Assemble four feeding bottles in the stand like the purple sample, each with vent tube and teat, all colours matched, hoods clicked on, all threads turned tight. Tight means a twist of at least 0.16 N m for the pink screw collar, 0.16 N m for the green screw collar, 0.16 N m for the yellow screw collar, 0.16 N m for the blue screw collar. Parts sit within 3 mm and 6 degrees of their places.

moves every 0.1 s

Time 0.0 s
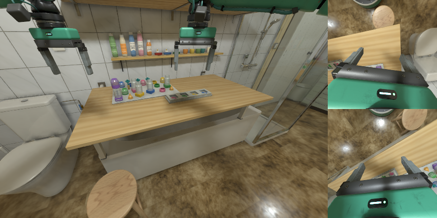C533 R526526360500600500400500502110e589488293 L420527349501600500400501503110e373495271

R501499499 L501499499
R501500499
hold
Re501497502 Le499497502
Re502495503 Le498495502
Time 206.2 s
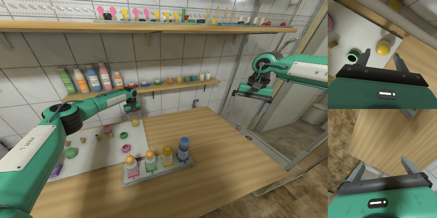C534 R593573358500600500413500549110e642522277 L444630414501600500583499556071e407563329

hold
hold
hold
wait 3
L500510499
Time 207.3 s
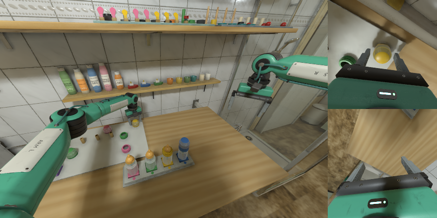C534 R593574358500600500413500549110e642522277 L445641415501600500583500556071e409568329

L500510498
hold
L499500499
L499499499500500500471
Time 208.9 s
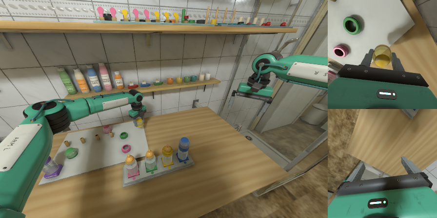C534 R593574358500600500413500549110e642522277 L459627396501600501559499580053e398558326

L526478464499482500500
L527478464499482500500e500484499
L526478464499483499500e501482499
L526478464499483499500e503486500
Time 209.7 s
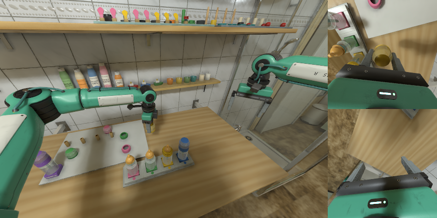C533 R593574358500600500413500549110e642522277 L482609364500600500509500600053e398545324

L527477464499483500500e513483502
L526477464500483500500e514484502
L525478464500483499500e514483501
L526479464500483499500
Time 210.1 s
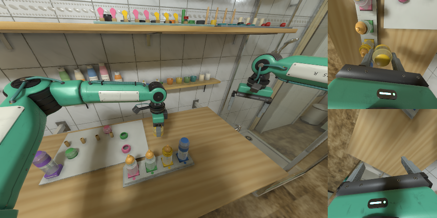C533 R593574358500600500413500549110e641522277 L494599348500600500483500598053e403537324

L526484463499483500500
L525493464499483500500
L519510474500484500500e517497504
L510526485500486499500e512506505
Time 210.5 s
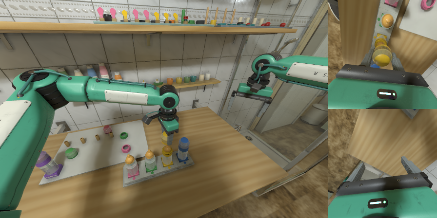C533 R593574358500600500413500549110e641522278 L504600336500600499459500591053e411532326

L503529493500490499500
L500524497500494499500
L499515498
L499508498
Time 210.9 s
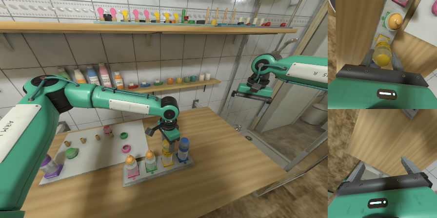C534 R593574358500600500413500549110e641522277 L505610334501600499452501587053e413536327

L499503499
L499501499
hold
hold
hold
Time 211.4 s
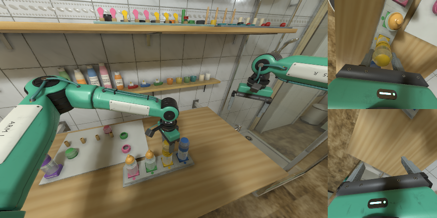C533 R593574358500600500413500549110e641522277 L505611334501600499452501588053e413537327

hold
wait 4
L499503499
L498507500
L498509500
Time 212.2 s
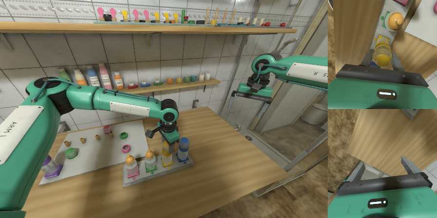C533 R593574358500600500413500549110e641522277 L504613335500600499452501588053e413538328

L499509499
L499508498
L499508499
L499510499
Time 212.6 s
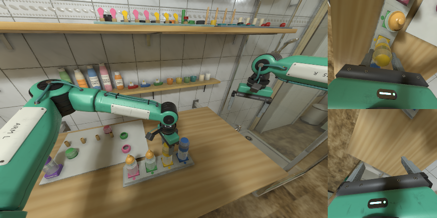C533 R593574358500600500413500549110e641522278 L504616335501600499452501588053e413540329

L499514499
L499515499
hold
L498509498e504503501
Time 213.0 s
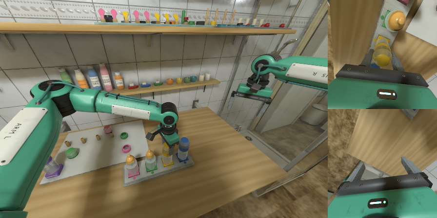C533 R593574358500600500413500549110e641522278 L505616336501600500452501588053e414541329

L498503498e502499500
L499497498
L499493498
L498492498
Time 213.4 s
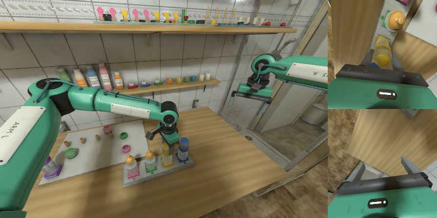C534 R593574358500600500413500549110e641522277 L504615335501600499452501588053e413539328

hold
L499498498
hold
hold
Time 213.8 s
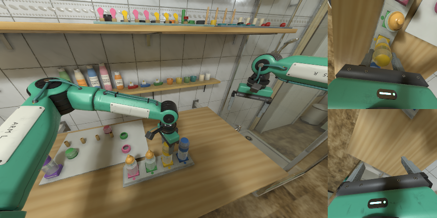C534 R593574358500600500413500549110e641522277 L504614335501600500452501588053e413539328

L499503499
L499506498500500501515
L499504498
L498501499
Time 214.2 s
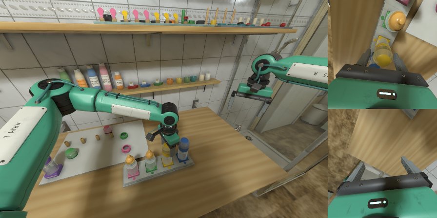C533 R593574358500600500413500549110e641522277 L504616335500600500452500588068e414540328

hold
L499498499
L499490499
L499480499500499499500
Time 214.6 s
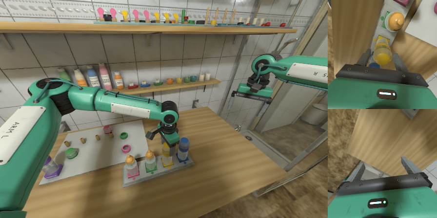C534 R593574358500600500413500549110e641522277 L504614335500600499452500588068e414539328

L498469500500496499500
L494463502500492500500e494481493
L483465510500489500500e485481490
L470472518500486500503
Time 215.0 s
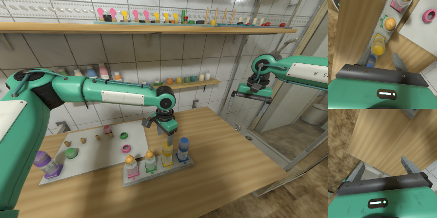C533 R593574358500600500413500549110e641522277 L501600337500600500442501582068e409531325

L462491524500485500500
L458510526500485500500
L458521526500486500500e472513492
L459524526500486500500e475513492
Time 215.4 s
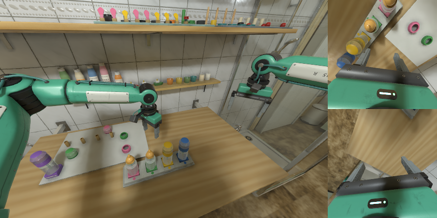C534 R593574358500600500413500549110e642522277 L484602349501600499425501566071e396534320

L460525525500485500500
L460525525500485501500
L459524526500485501500
L459525526501485500500
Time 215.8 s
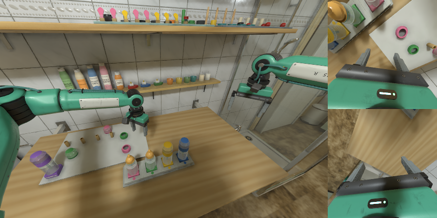C533 R593574358500600500413500549110e642522277 L466613361500600499412501547071e386541317

L459525525501486500500e486513494
L460524524500486500500e489512495
L461523525501485500500e490514496
L461524525501486500500e493515498
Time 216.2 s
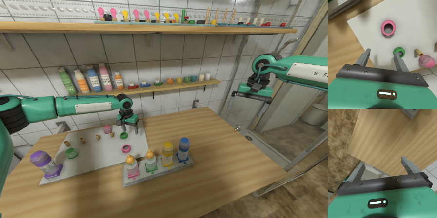C533 R593574358500600500413500549110e642522277 L447626374501600499403501523071e379547314

L463523523500487500500
L467520520500488500500
L474515516501490501500
L481511512501493501500
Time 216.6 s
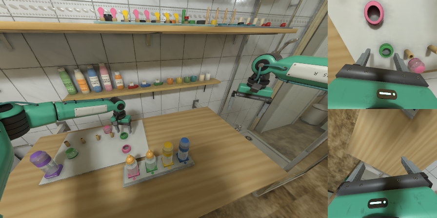C534 R593574358500600500413500549110e642522277 L434634383501600499400501507071e377553313

L488506508501495500500
L493503504
L496501501
hold
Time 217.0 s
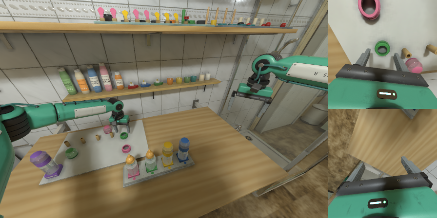C534 R593574358500600500413500549110e642522277 L430636385501600500400501503071e377554312

hold
hold
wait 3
L500508499
L500516498
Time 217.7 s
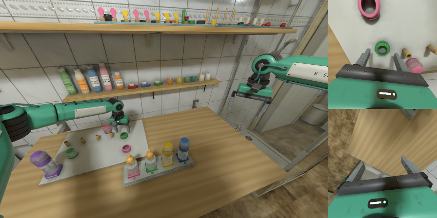C533 R593574358500600500413500549110e642522277 L431637385501600500400501504071e377555313

L499519498e505506504
L499517498e505505504
L500512498e504506503
L500507498e504507504
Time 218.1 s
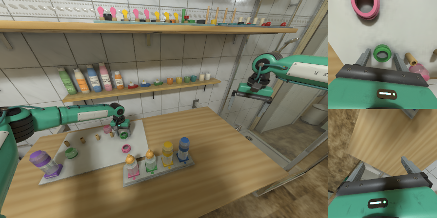C533 R593573358500600500413500549110e642522277 L431644384501600500400501504071e378557314

L499502499
hold
hold
L500499499500499500471
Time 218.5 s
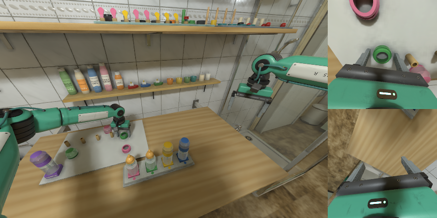C533 R593574358500600500413500549110e642522277 L430646384501600500400501504071e378558314

hold
hold
hold
L500498499
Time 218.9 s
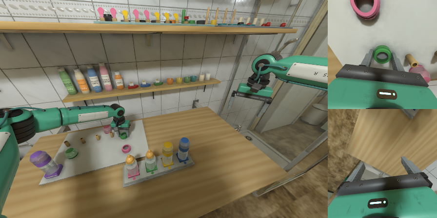C534 R593574358500600500413500549110e642522277 L430646384501600500400501503052e378558314

L501491497500499500500
L503483495500497500500
L510478488500492500500
L518475481500488500500
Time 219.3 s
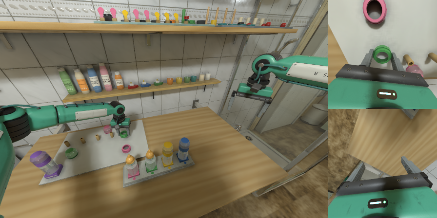C534 R593574358500600500413500549110e642522277 L434639381501600500400501494052e377555312

L524474474500486500500
L527473470500485500500e501481498
L529473469500484500500
L529473468499483500500
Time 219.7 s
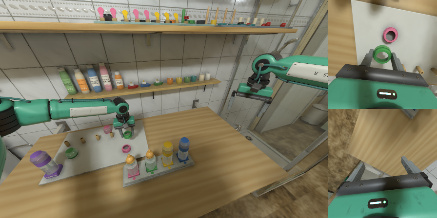C533 R593574358500600500413500549110e642522277 L444628370500600500404500473052e376547311

L529473468499483500500
L529473469500483500500
L530473468500484499500e509481502
L530472468500484499500
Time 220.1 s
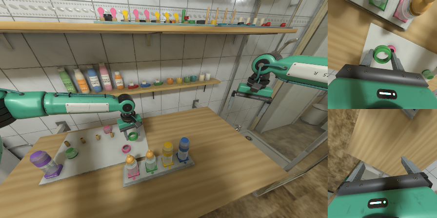C533 R593574358500600500413500549110e642522277 L459615354501600500415500447052e378539311

L529472468499483500500
L529473468499483500500
L529474469500483500500
L530474468500483499500
